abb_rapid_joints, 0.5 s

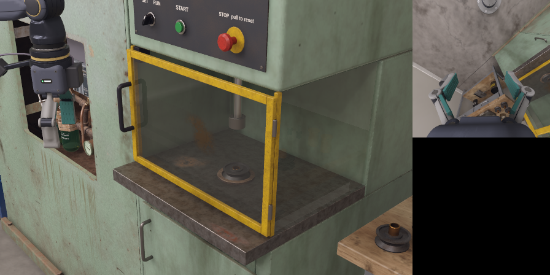R joints 22 8 2 76 0 96 -21, 455 -125 379, 1 0 -100, -3 100 0, 93. Camera 770 -983 757, -6 91 -40, 100 7 0
MoveAbsJ [21.7,8.0,1.8,75.5,0.2,95.9,-21.5], vmax, fine, tool0;
g_MoveTo 93.2;

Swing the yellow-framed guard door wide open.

MoveAbsJ [10.1,5.3,9.9,83.9,0.8,87.4,-8.3], vmax, fine, tool0;
g_MoveTo 47.6;
